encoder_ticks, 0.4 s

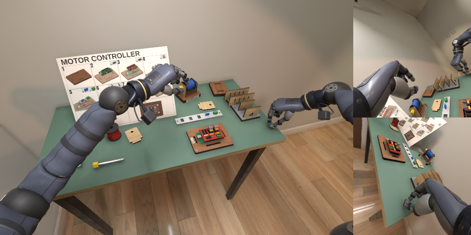R joints 25 72 -25 70 111 -67 -67, 503 -523 37, 4 4 -100, 69 73 6, 2, tips 15 33 125, 18 55 126, 7 45 63, -10 42 56, -22 42 51. L joints 50 13 -48 99 56 -33 -5, 563 -145 242, 35 -68 -65, -29 57 -76, 5, tips 15 -32 124, 15 -62 126, 6 -44 74, -10 -40 66, -21 -39 60. Torso joints 646. Base. Head -14 46. Camera 129 -19 559, 68 -16 -71, -23 -97 0
2338,2862,1766,2842,3306,1288,1280,2,15,33,125,18,55,126,7,45,63,-10,42,56,-22,42,51,2615,2198,1499,3174,2681,1674,1994,5,15,-32,124,15,-62,126,6,-44,74,-10,-40,66,-21,-39,60,646,0,0,2048,1894,2567

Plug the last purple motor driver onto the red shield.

2352,2857,1736,2825,3317,1298,1264,0,19,38,124,17,52,125,7,45,63,-11,42,56,-21,41,51,2617,2195,1497,3169,2682,1675,1993,5,15,-32,124,15,-61,126,6,-43,74,-10,-40,67,-21,-39,60,646,0,0,2048,1894,2567
